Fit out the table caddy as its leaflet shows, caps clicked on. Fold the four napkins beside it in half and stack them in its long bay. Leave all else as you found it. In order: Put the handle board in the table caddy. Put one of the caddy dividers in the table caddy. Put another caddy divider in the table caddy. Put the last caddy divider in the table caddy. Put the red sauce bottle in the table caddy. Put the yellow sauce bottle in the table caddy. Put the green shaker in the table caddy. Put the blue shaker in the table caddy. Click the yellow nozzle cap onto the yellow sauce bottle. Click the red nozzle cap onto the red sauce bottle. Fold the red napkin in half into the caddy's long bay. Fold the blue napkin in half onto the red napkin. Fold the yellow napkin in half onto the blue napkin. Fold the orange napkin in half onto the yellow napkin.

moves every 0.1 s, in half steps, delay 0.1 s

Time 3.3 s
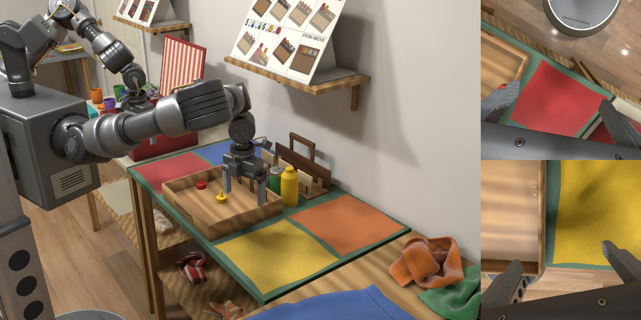C526 R496683549500600500577500436110e477593494 L411668626500600500423500564110e361566651

hold
R500496500 L500496500
R500490500e500490500 L500490500e500490500
R500478500e500478500 L500478500e500478500
R498468501e500466500 L498468501e501466502
R498458501e500460500 L497460499e500460500
R500448500e497454499 L500450500e497454499
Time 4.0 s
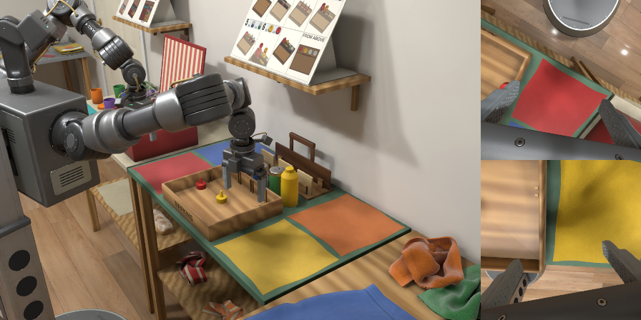C526 R496678549500600500577500436110e477587494 L411663626500600500423500564110e360560651

R500446500e497452499 L500446500e495452498
R499454498e500456500 L500452500e497456499
R498458501e500458500 L500458500e500458500
R500458500e500458500 L500460500e500458500
R500456500e500456500 L500456500e500456500
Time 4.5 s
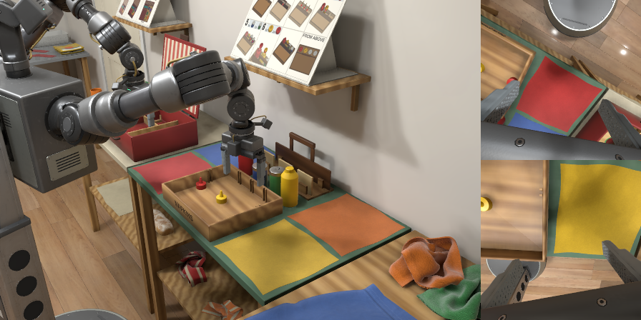C526 R496665549500600500577500436110e477575494 L411651626500600500423500564110e360548651

R500454500e500454500 L498454501e500454500
R498454501e500454500 L498454501e500454500
R498456501e500456500 L500458500e500458500
R500460500e500460500 L500460500e500460500
R500462500e500462500 L500462500e501462502
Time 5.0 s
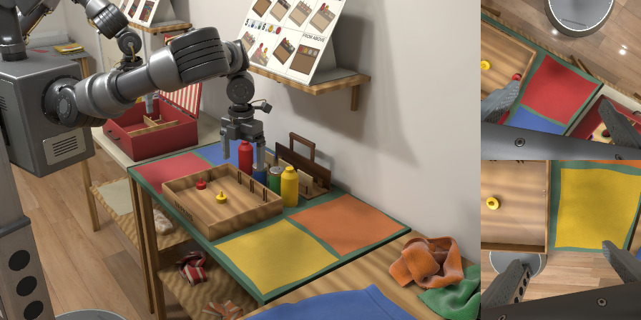C526 R496654549500600500577500436110e477564494 L411639626500600500423500564110e360537651

R500458500e500458500 L500458500e500458500
R500456500e500456500 L499456498e500456500
R500456500e500456500 L497456499e500456500
R498458501e500458500 L498458501e500458500
R498460501e500460500 L501460502e500458500
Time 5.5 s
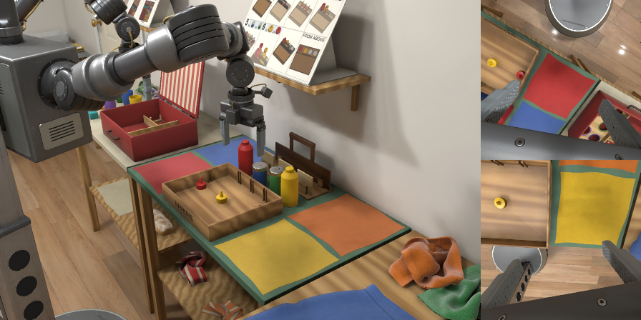C526 R496643549500600500577500436110e477553494 L411628626500600500423500564110e360526651

R500460500e500460500 L500460500e500460500
R500460500e500462500 L500462500e501462502
R500460500e500460500 L500460500e501460502
R498462501e502460499 L500462500e503460501
R498466501e503462501 L498466501e504460500
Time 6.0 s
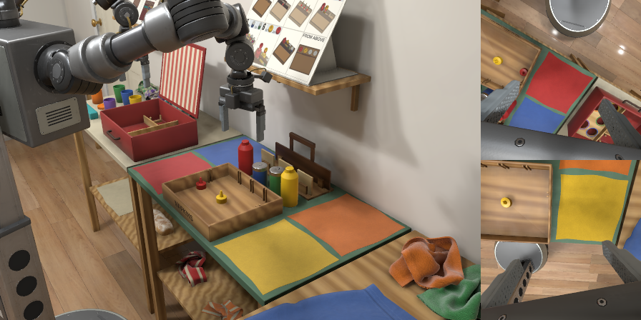C526 R496633549500600500577500436110e477542494 L411618626500600500423500564110e360516651

R500472500e503468501 L498474501e505468502
R500486500e502482499 L500486500e503482501
R500494500 L500494500e500494500
hold
R500498500
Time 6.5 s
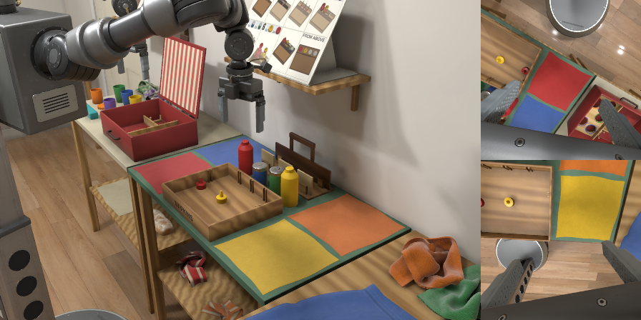C526 R496628549500600500577500436110e477538494 L411614626500600500423500564110e361511651

hold
hold
L496500502500496500500
L495500503498490501500
L491500505497482499500
L488500507496474500500
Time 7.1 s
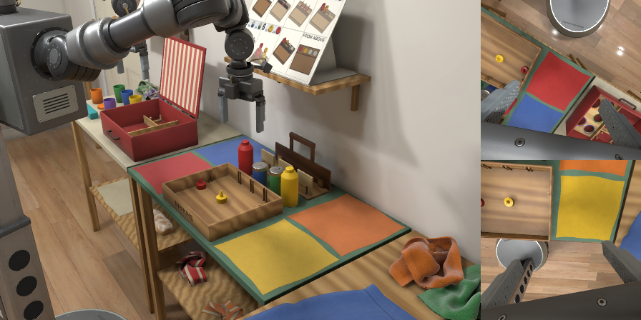C526 R496628549500600500577500436110e477538494 L411613626500600500420500561110e360512653

L484502508496468500500
L482504509494464501500
L481504510494462501500
L482502512494462501500
L483502511496462500500
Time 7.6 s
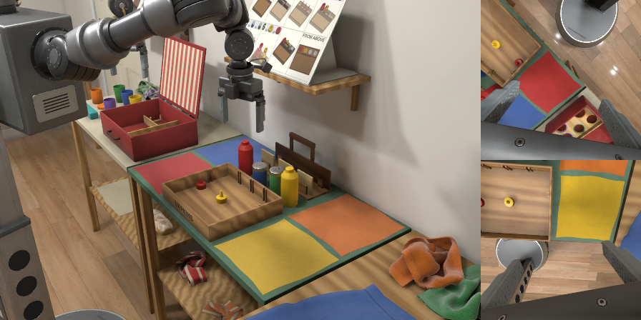C526 R496628549500600500577500436110e477538494 L406614628500600495406502534110e356514661

L482502509496462500500
L482502509494462501500
L482502509494462501500
L483502511496462500500
L483502511496462500500e478504527
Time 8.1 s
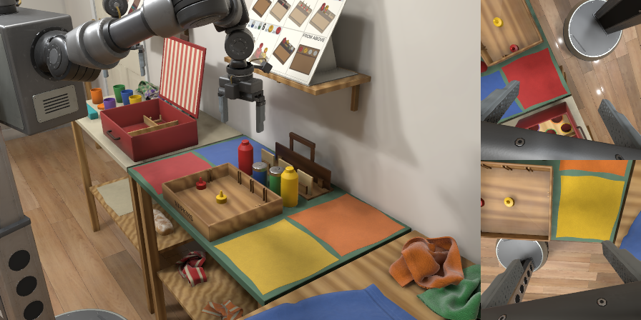C526 R496628549500600500577500436110e477538494 L402615631503600490400503500110e352516669

L482502509493462499500e477504526
L482504509493462499500
L481504510494462501500
L483504511494462501500
L485502510496466500500
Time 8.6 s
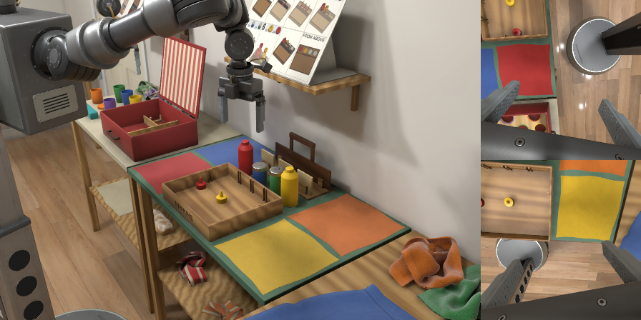C526 R496628549500600500577500436110e477538494 L398616634507599487406501465110e346518676

L489502508496470500500
L489500506498478501500
L493500504498486501500
hold
hold
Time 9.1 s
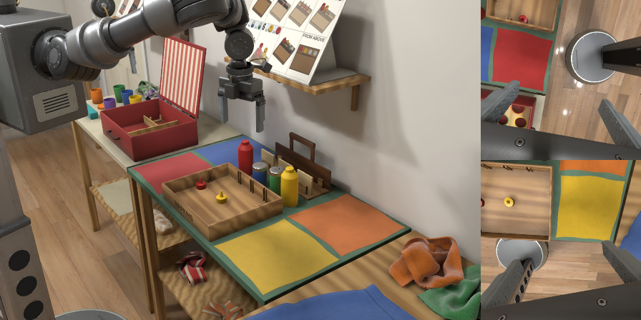C526 R496628549500600500577500436110e477538494 L395616635509598485416500446110e343519679

L500500500500500500500
hold
B501500500
B510500500
B525500500
B540500500
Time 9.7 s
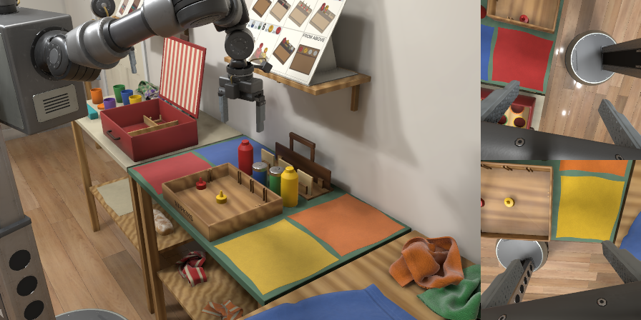C526 R497627550500600500577500436110e480538498 L396616636510599486416500446110e346519683

B547500500
B545500500
B533500500
B517500500
hold
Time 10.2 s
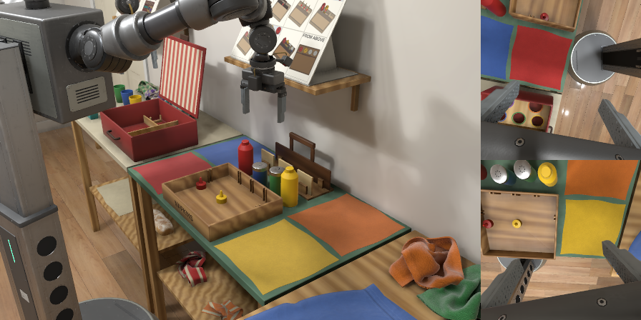C526 R513629569499600499577500436110e492538512 L412617655508598484416499446110e358519697

hold
hold
hold
hold
hold
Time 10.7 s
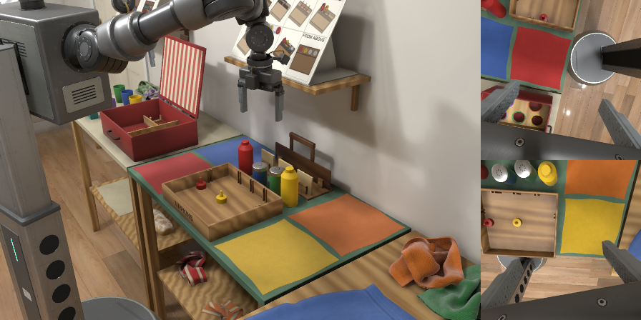C526 R510627565500600500577500436110e492538512 L409616652510599486415501447110e358519697

hold
hold
hold
hold
hold
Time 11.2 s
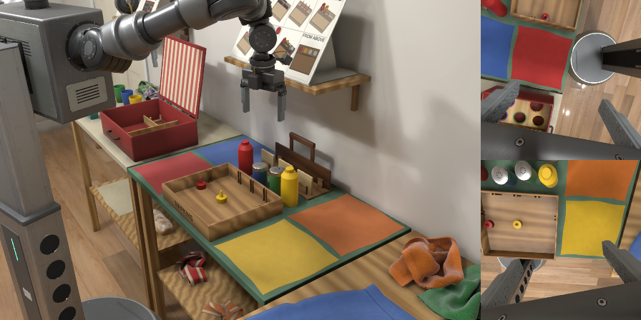C526 R510628566500600500577500436110e492538512 L409616652509599486416500446110e358519697

R505510509502498499500
R505518509506496499500
R502530512512492496500
R502540517517488493500
R502552526522486490500
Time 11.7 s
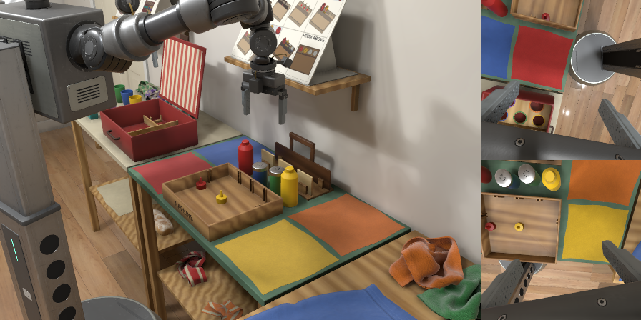C526 R512632569502600505579502439110e493544509 L410616653509598485416500446110e358519697

R505562536526486489500
R504568546531486486500
R499566550534488482500
R495564555534492479500
R493560556535498477500
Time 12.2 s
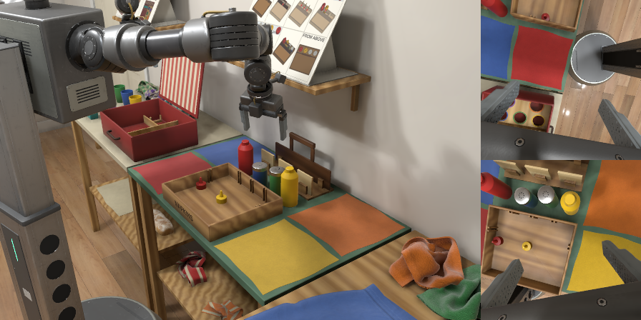C526 R512649579511594531586506450110e493567499 L410616653509598485416500446110e358519697

R491556555534502475500
R488550554534508475500e458652463
R487542548530514475500e449650473
R486536537524522478500
R484530525519526481500
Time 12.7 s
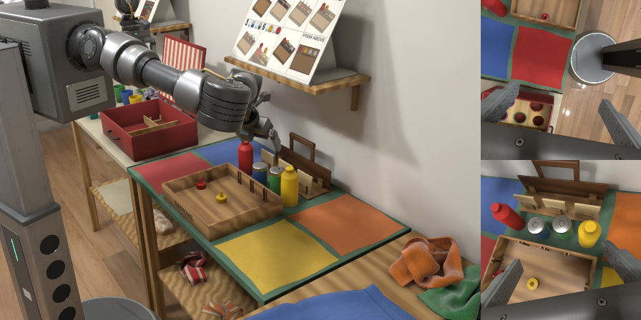C526 R510662592533578554584502446110e483603492 L410616653509598485416500446110e358519697

R481528515515528485500
R476530506510530490500
R475528500505530493500
R474526493501528497500
R472522490500524500500
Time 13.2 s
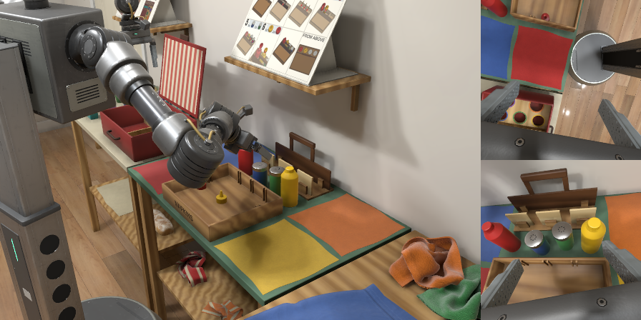C526 R504670594554568549567500426110e465630493 L410616653509598485416500446110e358519697

R474520489499522503500e447554510
R476518488497518504500e460540510
R482512492497514504500e472530511
R488508495e475520509
R495504498498504501500e488510504
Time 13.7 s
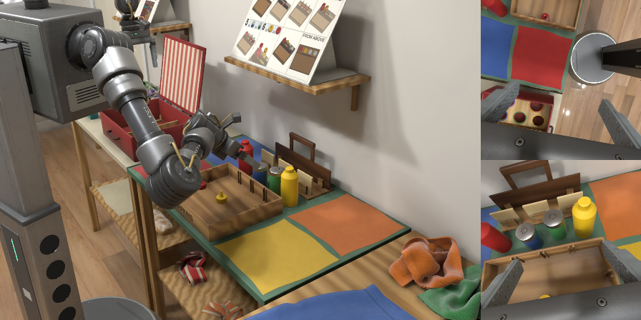C526 R498674592559570539555500416110e455640495 L410616653509598485416500446110e358519697

Re498502501
hold
hold
R508500507500498500495
R519498515500498500485
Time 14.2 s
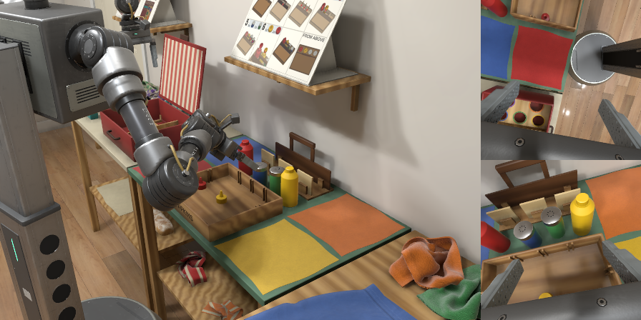C526 R498674592560571538554500416110e457640495 L410616653509598485416500446110e358519697

R534498525
R545500533500500500480
R557500540
R565498545501500502485e561484556
R568496547
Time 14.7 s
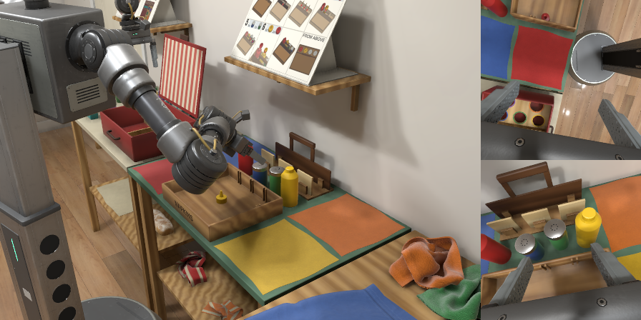C526 R509674600560570538554500416074e476632505 L410616653509599485416500446110e358519697

R568496547500498500486
R567498548
R569500549500498500492
R568504547
R566510547
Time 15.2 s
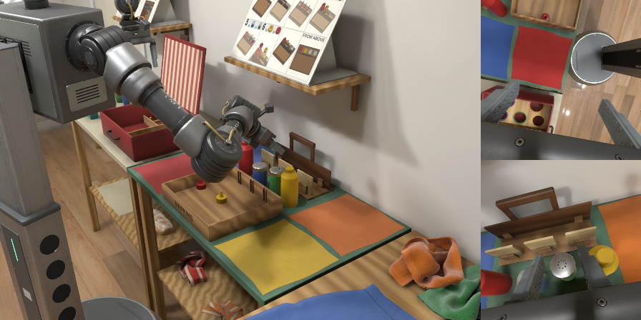C526 R527674612559571539555500417045e482634520 L410616653509599485416500446110e358519697

R565518545
R563524541
R558526537
R549524533
R536518524
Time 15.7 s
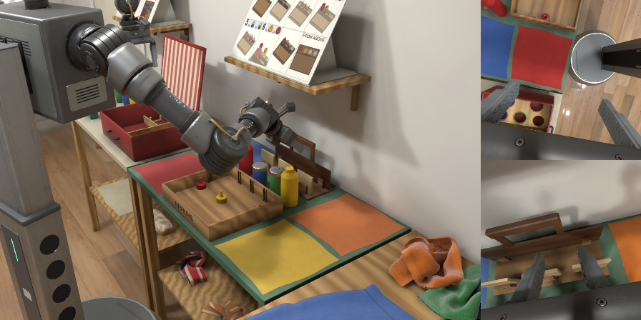C526 R544679623559571539555500417045e485637533 L410616653509598485416500446110e358519697

R525510516
R511506508
hold
hold
hold
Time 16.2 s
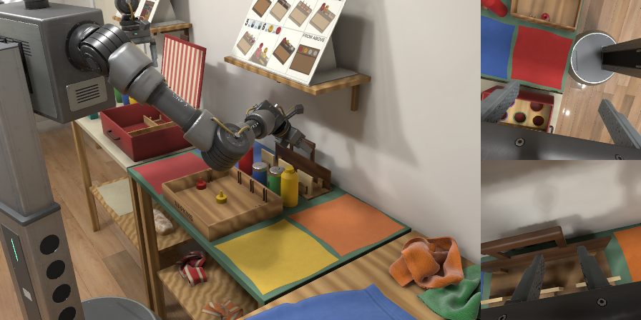C526 R548681626559571539555500417045e485637536 L410616653509598485416500446110e358519697

R503502501
R507506505
R514512509
R517518511500500500497
R520524512
R522526516
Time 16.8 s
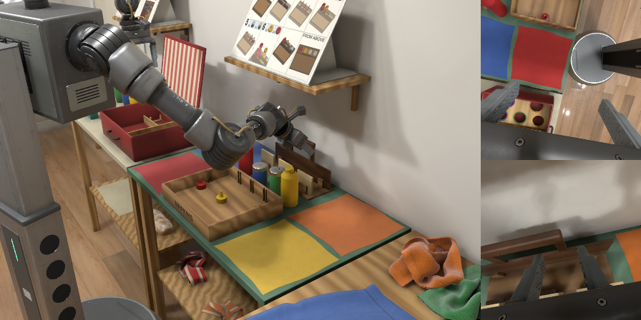C526 R551685628559571539555500417045e485637539 L410616653509598485416500446110e358519697

R523526517
R525526516
R524522515
R517520511
R514514509
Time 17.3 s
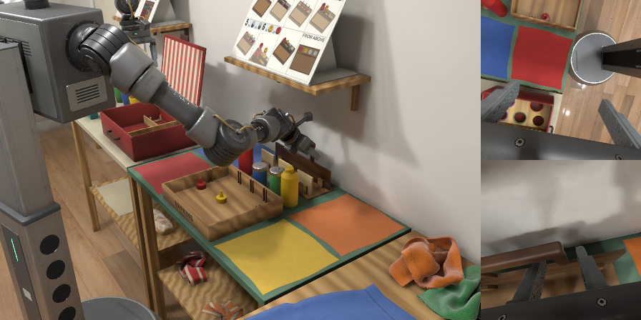C526 R557691632559571539555500417042e486638547 L410616653509598485416500446110e358519697

R508510507
hold
hold
hold
R500500500500500500460
R500500500500500500460
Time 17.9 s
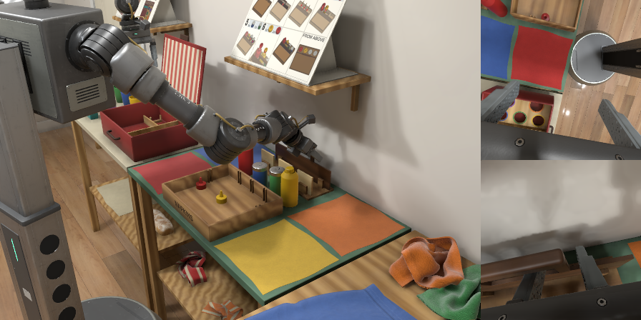C526 R559693633559571539555500417042e486638548 L410616653509598485416500446110e358519697

R500500500500500500460
hold
R500500500500500500473
hold
hold
hold
